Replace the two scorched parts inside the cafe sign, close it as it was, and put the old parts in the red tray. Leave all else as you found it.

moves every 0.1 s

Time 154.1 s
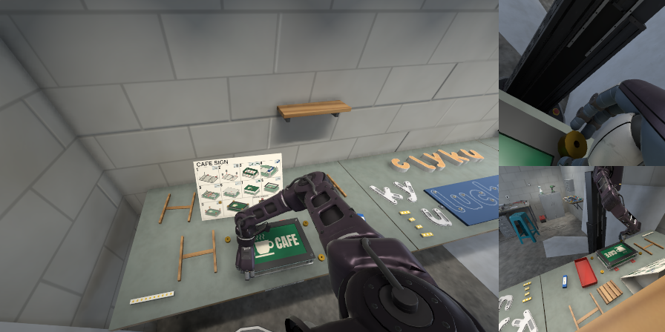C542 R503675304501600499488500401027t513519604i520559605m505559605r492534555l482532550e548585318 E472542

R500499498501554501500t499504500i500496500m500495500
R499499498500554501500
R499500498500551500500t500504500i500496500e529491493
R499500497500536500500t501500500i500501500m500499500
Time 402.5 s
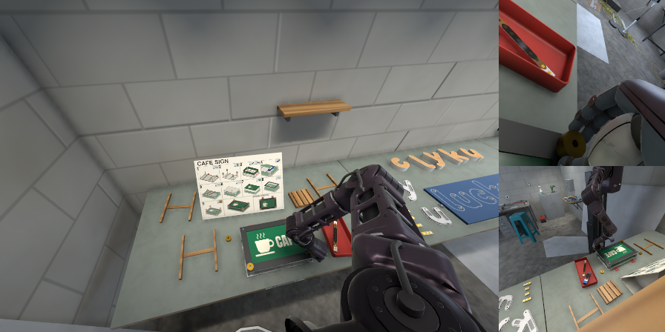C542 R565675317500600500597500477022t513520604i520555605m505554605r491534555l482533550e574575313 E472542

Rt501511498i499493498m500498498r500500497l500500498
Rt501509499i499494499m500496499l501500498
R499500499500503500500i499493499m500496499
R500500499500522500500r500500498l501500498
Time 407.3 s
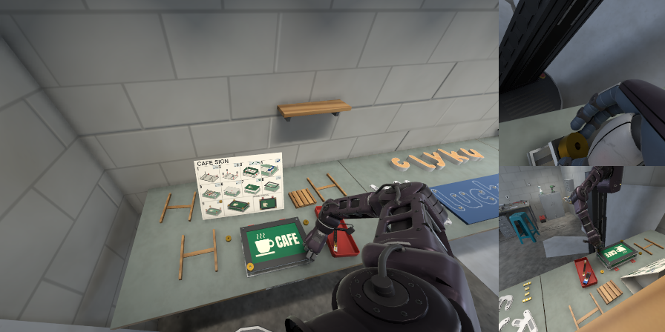C542 R565675317500600501433500425027t513519604i520559605m505559606r492534556l482533550e588576301 E472542

R499500499499438500500
R498499499500438500500e477502519
R497499499500438500500
R497500499499439500500
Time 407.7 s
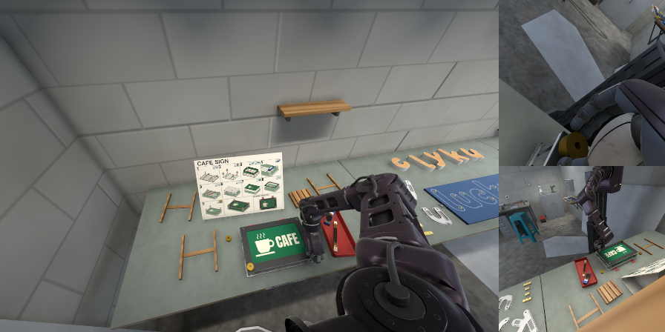C542 R566675317501600501527500404027t513519604i520559605m505559606r492534556l482533550e579577309 E472542

R498500498499439500500
R498500498500439500500t500505500i500496500m500494500
R498500498500438501500
R498500498499448500500t499500500
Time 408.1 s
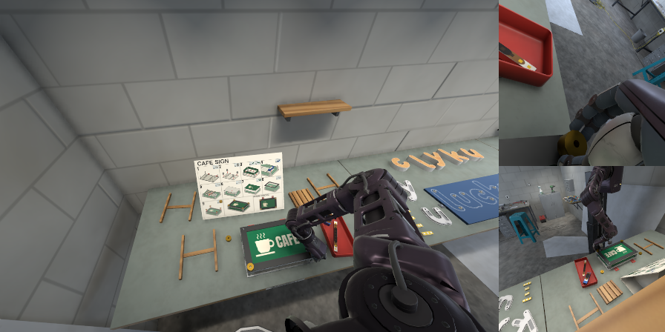C542 R565675317500600500592500460022t513521605i520556605m505555606r492534556l482533550e576576311 E472542

R499500499500467500500i500496501m500496500e497497503
R499500499500484500500t499504499i500499500m500498499
Rt500509498i500498499m500496498r500500498l500500499
Rt501513497i499496498m500495497l500500498
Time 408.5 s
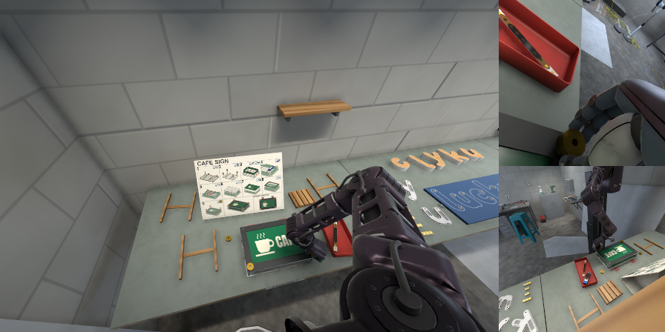C542 R565675317500600500598500481020t512522604i520556605m505553605r492534555l482533550e575575313 E472542

Rt501508498m500496498r500500497l501500498
Rt501508498m500496498l501500498
R500499500501510500500t501509498i499495499m500495498r500500498l501500498
R500499500501532500500t501508498r500500498l500500498
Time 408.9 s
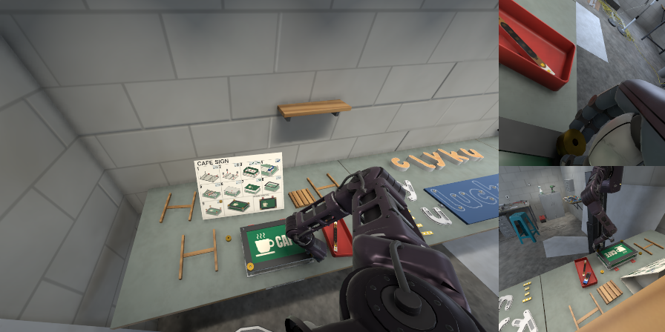C542 R565675317500600500597500476019t512523604i520555605m505553605r492534553l483533547e575575312 E472542

R500500500500549500500i500496499r500500498l500500498
R500500500499556500500t503509498r500500498l500500498
R500499500500557500500t504511498i499496499r500500498
R500499499500557500500t504512497i499496499m500494498r500500498l500501498
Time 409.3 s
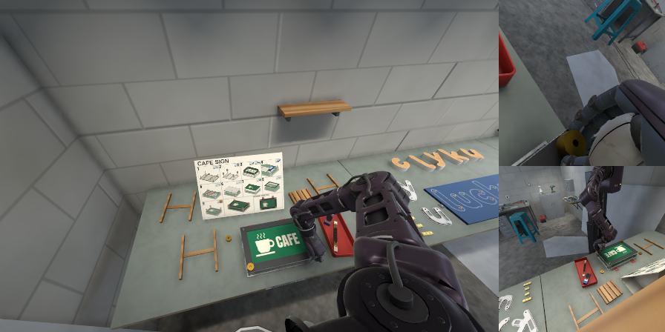C542 R565675317500600500554500416019t511522604i520555605m505553605r492534550l483533545e577577310 E472542

R500499499500558500500r500500498
R501499499500557500500r499501498
R501500499500557500500l500501499
R501500498500557500500
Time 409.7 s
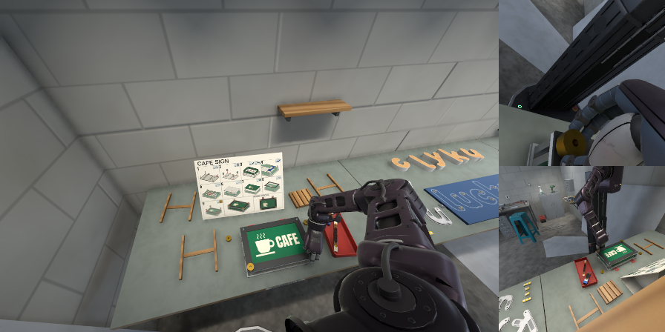C542 R565675317500600500475500403019t511522604i520555605m506552605r492534548l482534543e583578305 E472542

R501499498500557500500
R501499498500557500500
R501499497500558500500t505512497m499495498r500501499l500501500
R500499497500558500500
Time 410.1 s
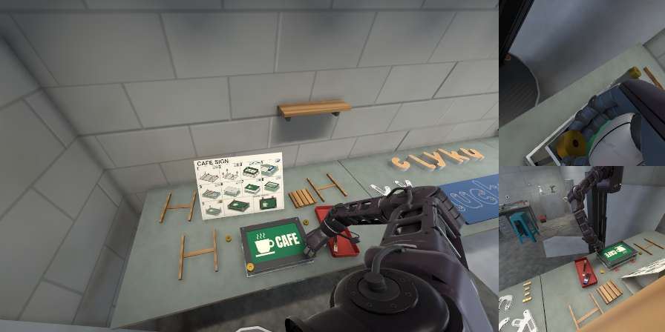C542 R565675317500600500407500463019t511522604i520554605m505552605r491535547l482535543e592575297 E472542

R500499497500555500500
R499499497500551501500
R499499497500546500500
R499499497500538500500
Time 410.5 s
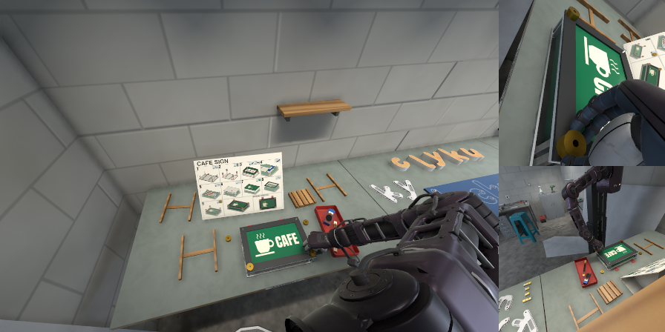C542 R565675318500600501405500532019t511522604i520555605m504552605r491535547l482535543e599570290 E472542

R499500497500531500500
R499500496500526500500
R498499496499523500500
R498499496499521500500e503501494
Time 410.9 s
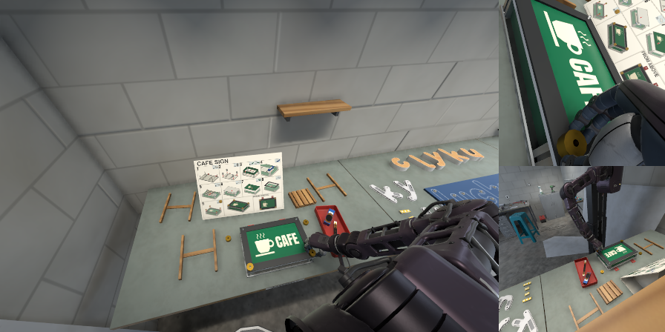C542 R565675317500600500423500564019t511523604i520555605m504553605r491535547l482535543e602570285 E472542

R498499497500520500500e501500498
R497499497500524500500
R497499497500528500500
R497499498500537500500
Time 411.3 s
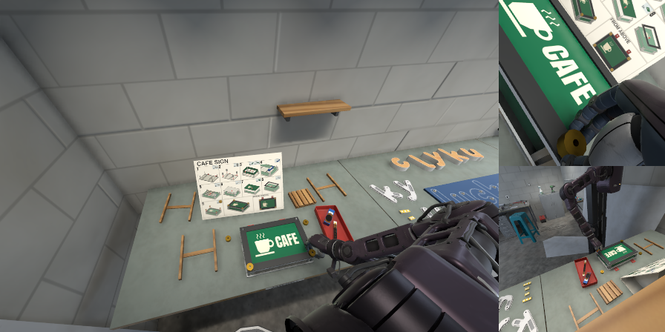C542 R565675317499600500446499584019t511523604i520555605m504553605r491535547l482535543e602570285 E472542

R497500498500547500500r500501500
R498500497499543499500t502506499i500498499m500498499
R498500497499527499500t500499500i500501500m500501500r500499500
R497500498499498500500t500497500i500502500m500502500r500499500
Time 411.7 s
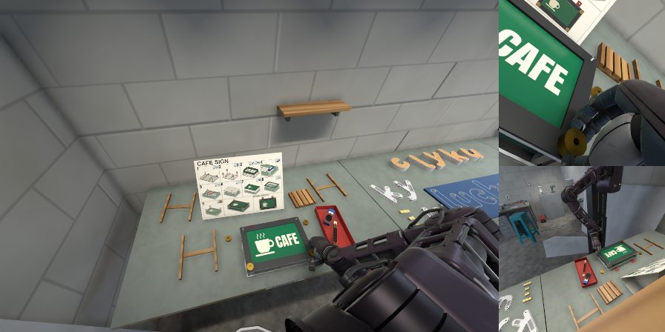C542 R565675317500600500497500600021t511522604i520557605m504555606r492535547l482535543e601575285 E472542

R496499500500466501500t500496500i500503500m500502500
R498499499500453500500i500502500
R500500498500459499500i500501500
R500500499500467500500
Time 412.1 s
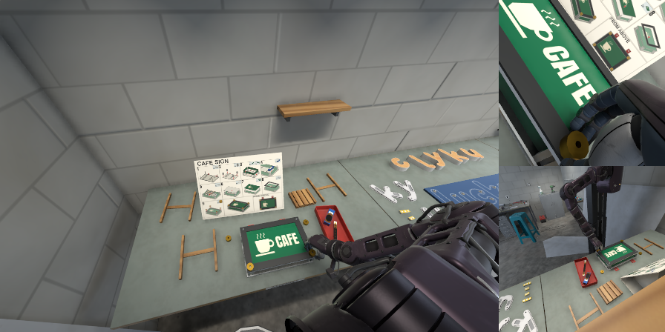C542 R565675317500600501447499585026t511519604i520559605m504557606r492535547l482535543e602571285 E472542

R499500499500473500500
R499500499500477499500m500502499r500500501l500500501
R498499499500479499500m500503499
R498499499500479500500
